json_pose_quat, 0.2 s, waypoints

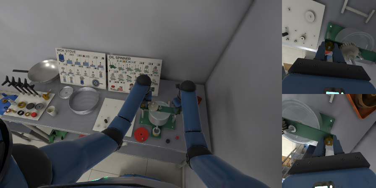R 562 -141 190, 0 0 -100, 51 -86 0, 27. L 562 79 191, 0 0 -100, 11 -99 0, 27. Base. Camera 102 12 951, 58 10 -81, 17 -98 0
{"right": {"position": [0.562, -0.141, 0.190], "rotation": [0.001, 0.964, 0.267, 0.001], "gripper": 0.027}, "left": {"position": [0.562, 0.079, 0.191], "rotation": [0.000, 0.998, 0.057, -0.001], "gripper": 0.027}, "base": [0.000, 0.000, 0.000]}

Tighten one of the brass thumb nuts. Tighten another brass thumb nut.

{"right": {"position": [0.563, -0.140, 0.190], "rotation": [0.001, 0.964, 0.268, 0.001], "gripper": 0.042}, "left": {"gripper": 0.042}}
